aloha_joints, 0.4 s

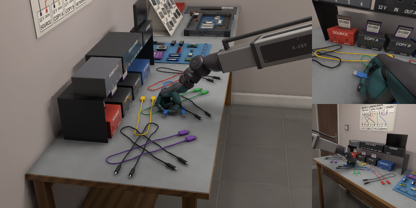R joints 8 68 118 44 -42 -25, 702 27 -1, -3 48 -88, 100 -1 -4, 0, tips 18 35 105, 19 58 104, 7 32 72, -8 29 67, -16 31 57. Torso joints 696. Base. Camera 150 1337 777, 37 -81 -46, -92 -39 -4
[0.148, 1.186, 0.118, 0.763, -0.727, -0.429, 0.00, 0.018, 0.035, 0.105, 0.019, 0.058, 0.104, 0.007, 0.032, 0.072, -0.008, 0.029, 0.067, -0.016, 0.031, 0.057, 0.696, 0.000, 0.000, 0.000]

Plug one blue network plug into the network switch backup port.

[0.149, 1.249, 0.096, 0.657, -0.697, -0.222, 0.00, 0.020, 0.056, 0.091, 0.023, 0.039, 0.090, 0.007, 0.032, 0.070, -0.008, 0.029, 0.063, -0.016, 0.031, 0.058, 0.696, 0.000, 0.000, 0.000]
